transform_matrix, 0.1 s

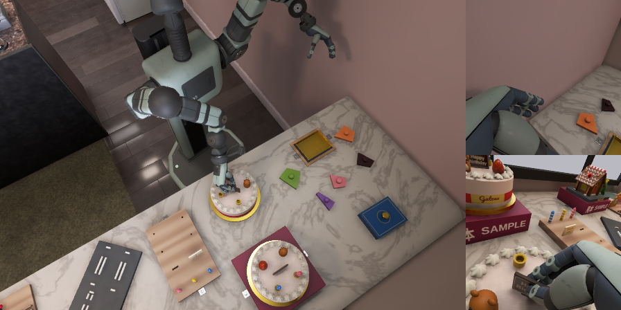R 483 -138 114, 48 22 -85, 37 -93 -4, 0, tips 13 30 104, 20 42 105, 5 43 105, -8 36 47. L 336 449 265, 59 -48 -65, -52 -84 15, 81, tips 13 10 103, 18 -89 104, 3 -89 105, -11 -90 102. Base. Camera 799 -333 1133, -37 25 -90, 64 77 -5
right matrix: 0.797 0.367 0.480 0.483 0.293 -0.930 0.224 -0.138 0.529 -0.038 -0.848 0.114; gripper: 0.000; thumb: 0.013 0.030 0.104; index: 0.020 0.042 0.105; middle: 0.005 0.043 0.105; ring: -0.008 0.036 0.047
left matrix: 0.621 -0.520 0.587 0.336 -0.254 -0.841 -0.478 0.449 0.742 0.147 -0.654 0.265; gripper: 0.081; thumb: 0.013 0.010 0.103; index: 0.018 -0.089 0.104; middle: 0.003 -0.089 0.105; ring: -0.011 -0.090 0.102
base: 0.000 0.000 0.000

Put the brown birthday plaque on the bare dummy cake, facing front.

right matrix: 0.798 0.367 0.478 0.484 0.293 -0.929 0.224 -0.138 0.527 -0.039 -0.849 0.106; thumb: 0.016 0.050 0.096; index: 0.017 0.031 0.101; middle: 0.004 0.035 0.100
left matrix: 0.620 -0.520 0.587 0.336 -0.255 -0.841 -0.477 0.449 0.742 0.146 -0.655 0.265
